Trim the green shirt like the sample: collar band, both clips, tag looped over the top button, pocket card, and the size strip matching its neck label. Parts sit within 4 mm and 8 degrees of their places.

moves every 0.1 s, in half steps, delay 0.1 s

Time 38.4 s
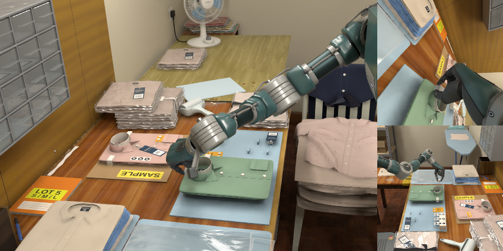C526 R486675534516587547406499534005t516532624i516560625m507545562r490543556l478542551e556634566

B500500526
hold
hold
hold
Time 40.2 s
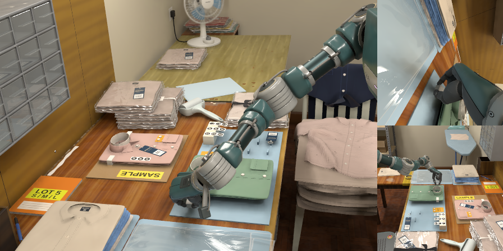C526 R486693522512585551403499524005t516532624i516560625m507545562r490543556l478542551e553631557

R502498499
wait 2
R504500507t501510497i502491497
R505502513502500499500t501509498i501492498
R504502514t501508498i501493498m500500501
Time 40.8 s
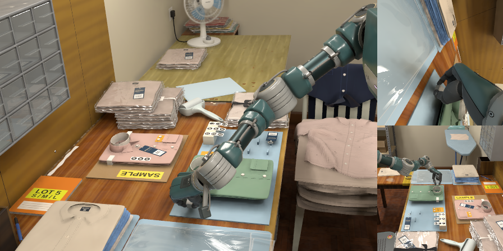C526 R487693523512585551403499524005t516532624i516561626m507545562r490543556l478542551e553632558

R504498507t500507498r500499501l501499501
R503492505498500501500i501493498m500499502r500499502
R503488503494500502500t501506498m500499502l501499502e490492519
R502486506485500504500i501494498m500499503r500500502e486488543
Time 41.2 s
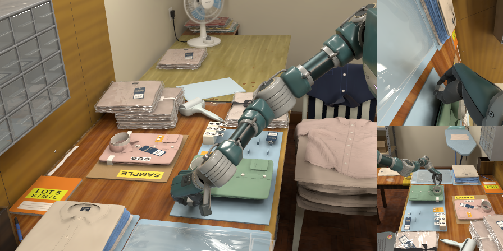C526 R487693524512586550403499524005t515532624i516561626m507545564r490542557l479541552e553632561

R502486508474500505500t501506499e485488562
R504488515470500506500t500505499r500500502l500500501e486490574
R507490521472500505500i500494499m500500501e494496574
R509492527483500505500i500495499m500500501
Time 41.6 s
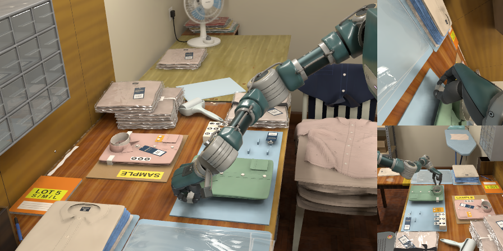C526 R487691526508594534403499524005t516532625i516561625m507544566r490542559l478541554e550630573

R509496527490500503500
R506500517l501499501
Rm500500501r500499501
hold
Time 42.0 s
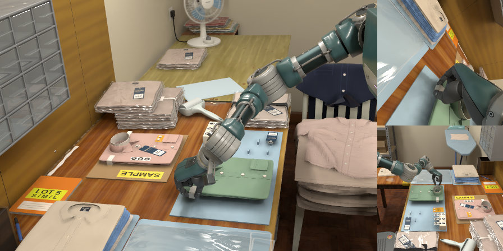C526 R488690530506596528403499524005t515532625i515561626m507544567r490542560l478540554e551631583

hold
hold
hold
hold
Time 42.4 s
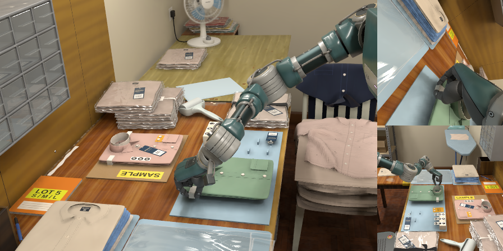C526 R488690530506596528403499524005t515532625i515561626m507544568r490541561l479540555e551631583

hold
hold
hold
R504500499
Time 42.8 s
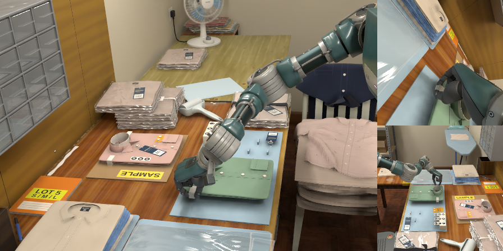C526 R488690530506596528403499524005t515532625i515561626m507544568r490541561l479540555e551631583

R506500498
Rt500502500i500498500
Rt500499500i500501500
Rt500498500i500501500
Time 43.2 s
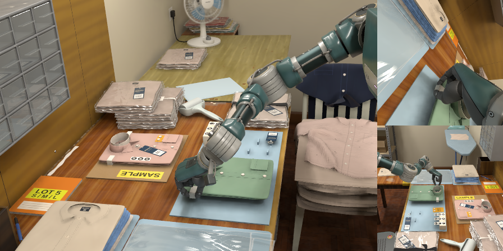C526 R489690530506596528403499524006t515532625i515562626m507544568r490541561l479540555e551631583

Rt500498500i500502500
Rt500497500i500503500
Rt500496500i499504500
R501498498t500498500m500500502r500500502l500500502
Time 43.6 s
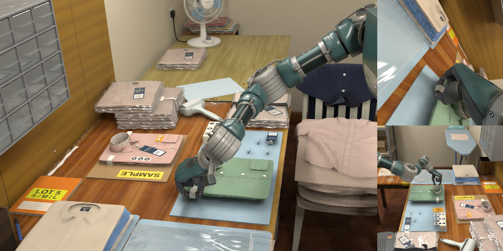C526 R489690530506596528403499524010t515529625i515564626m507544568r490541561l479540555e551631583

Rm500499503r500499503l500499502
Rm499500505l500499504
R501498498494500502500m499499503r500499503l500500502
R503496497469500508500i500499499m500500502r500500502l501500502
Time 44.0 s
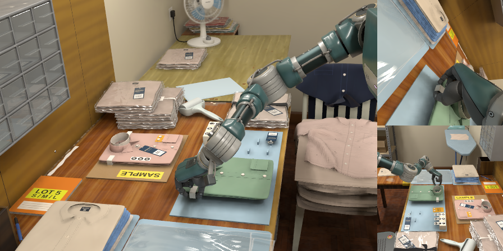C526 R489690530506596528403499524013t515527625i515567626m506543572r490540563l478539558e551631583

R505494497445500512500m500500502r500500502
R511494495457500511500
R518496491483500505500
R521500486e501500504
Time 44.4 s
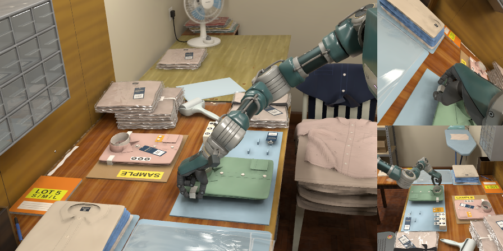C526 R490689528499600500403499524012t515527625i515566625m506543574r490540566l479539559e556635595

R518500489
R512500499
R508498506
R505498511
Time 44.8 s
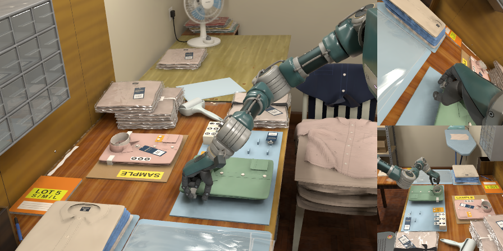C526 R493689527499600500403499524012t515527625i515566625m506543574r490540566l479539559e556635596

R505498511
R504500507
hold
R500496492
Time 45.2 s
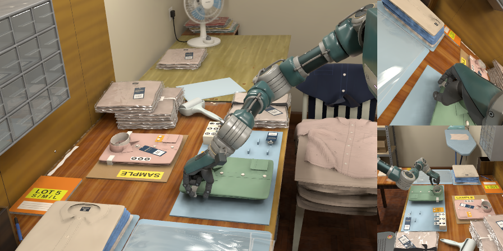C526 R494689529499600500403499524012t515527625i515566625m506543574r490540566l479539559e557635598

R498492486
R498486484
R498482486
hold
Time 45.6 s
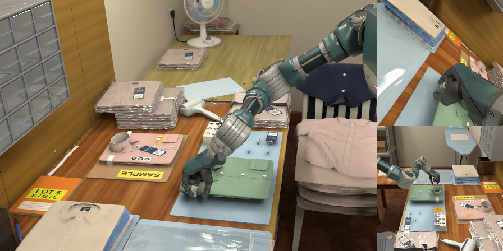C526 R493687527499600500403499524012t515527625i515566625m506543574r490540566l479539559e556635596

R503496495
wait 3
Rt500496501i500506502
Rt499484502i499519502
Rt500470500i500531500
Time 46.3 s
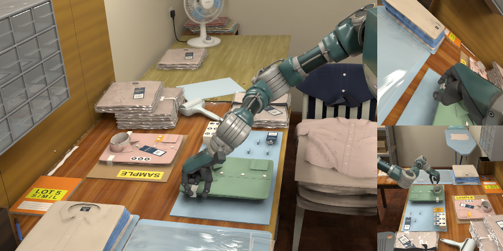C526 R493686526499600500403499524013t515527625i515567626m506543574r490540566l479539559e555635595

Rt500466498i500532497
Rt501474496i501522496
hold
hold
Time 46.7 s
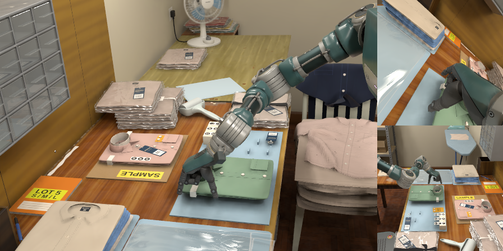C526 R493686526499600500403499524066t515492624i515603625m506543574r490540566l479539559e555635595

hold
hold
hold
hold
hold
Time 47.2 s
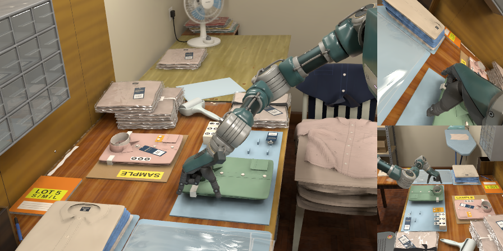C526 R493686526499600500403499524069t515488623i515601625m506543574r490540566l479539559e555635595

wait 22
R509476512500488500500t500509502i500498500
R520454530500474500500t500515502i500493500
R541450562498446501500t500516499i500490500e524460618
R561462590498420499500t500513494e554448660
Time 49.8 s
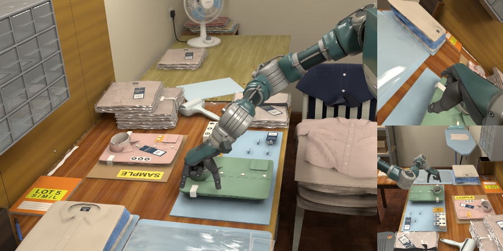C526 R496680531499600500400499510056t515498624i515595626m506543574r490540566l479539559e556632602

R572476609498408499500t500511487i500492491e579434669
R574488609497404497500t500511484i500489484e584418650
R563496591497416497500t500505491i501489483e572418611
R550500574495430497500t500505493i500497492
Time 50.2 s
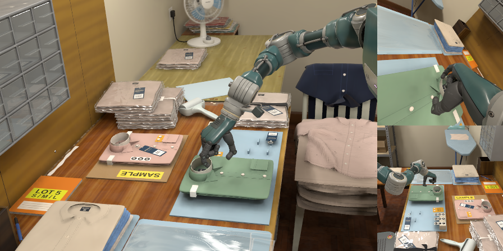C526 R511676553501600499416500446034t516513611i515581615m506543574r490540566l479539559e571619634

R544502565497438497500i500497496
R542504567498440499500t500503500i500499501
R544506567498440499500t500501499i500498498
R544508567499442498500t500502500i500499500
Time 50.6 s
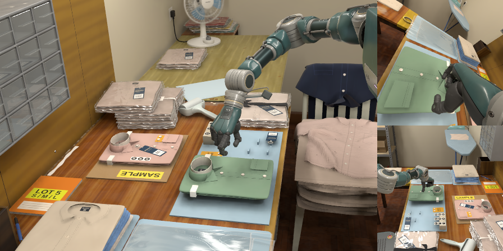C526 R521677568502600498448499414028t516517607i516577609m506543574r490540566l479539559e583608647

R545508569499438496500t500504498i500497499m500500498r500500499l500500499e533504516
R554512581499424496500t500500499i500499500m500501500r500500501l500500501e534520512
R564516593499412496500t500499500i500500499m500500501
R570520604501406496500r500500501l500500501
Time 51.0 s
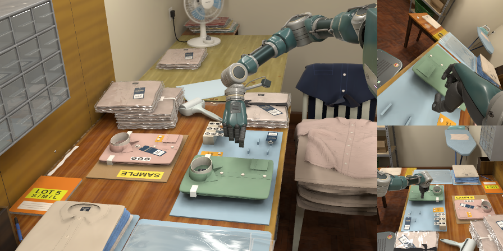C526 R532679584504600499497499400025t516519606i516576608m506544573r490540566l479539559e591608651

R570522610501402496500
R572528609503400495500
R574532609503400497500
R573538607505402497500e507494504
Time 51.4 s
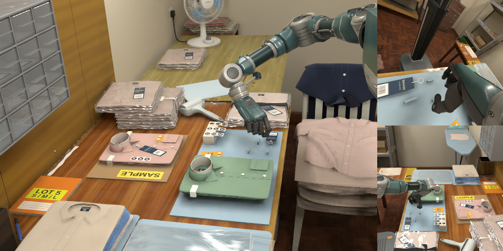C526 R547685607505600503563499422027t516518607i516576607m506543575r490540566l479539560e594608652

R568542602505408497500
R551540578505428497500
R536538551503452497500
R517524527504476499500
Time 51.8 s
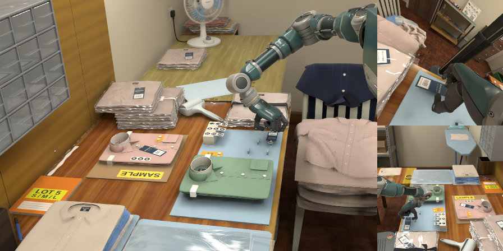C526 R560693626503600507595499470027t516518607i516576607m506543575r490540566l479539560e597607654

hold
R502500499
hold
R501500498
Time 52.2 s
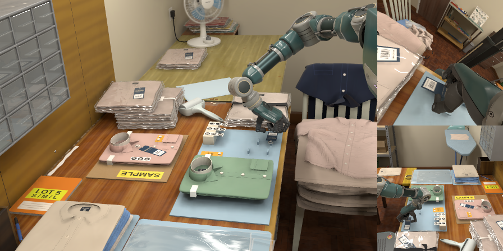C526 R561695628503600509597499477027t516518607i516576607m506543575r490540566l479539560e598608654

R500510500502500499500
R500518500506498498500
R501520498
R501514498
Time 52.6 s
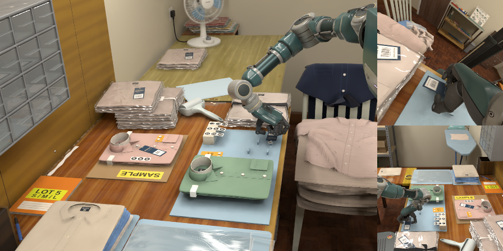C526 R561698628504599511597499477027t516518607i516576607m506543575r490540566l479539560e597609653

R502508499
hold
hold
Rt500502500i500498500
Rt501505500i501495500
